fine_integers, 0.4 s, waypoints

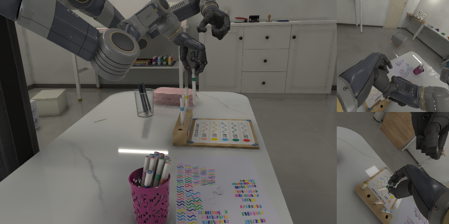R 477 213 213, 3 2 -100, 94 33 4, 3, tips 16 37 124, 23 54 125, 6 56 125, -10 42 56, -22 42 51. L 529 205 337, -40 -74 -55, -90 42 10, 14, tips 17 -27 106, 17 -67 107, 6 -43 74, -10 -40 66, -22 -38 59. Base. Camera 550 -766 404, -16 93 -33, 99 15 -3
47719,21350,21274,18034,25552,624,329,1552,3682,12353,2321,5387,12496,585,5635,12485,-1001,4242,5584,-2197,4207,5080,52901,20468,33748,12324,-18223,5487,1372,1714,-2658,10616,1742,-6740,10736,640,-4320,7380,-995,-4020,6577,-2166,-3847,5906,0,0,0

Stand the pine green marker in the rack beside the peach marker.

44856,22747,18793,17960,25452,-308,0,1568,4574,12057,2206,4879,12302,580,5102,12233,-1013,4263,5571,-2143,4165,5106,52911,20447,33736,12334,-18227,5482,1413,1708,-2618,10654,1739,-6745,10731,641,-4368,7315,-998,-4024,6594,-2141,-3847,5907,1,5,0
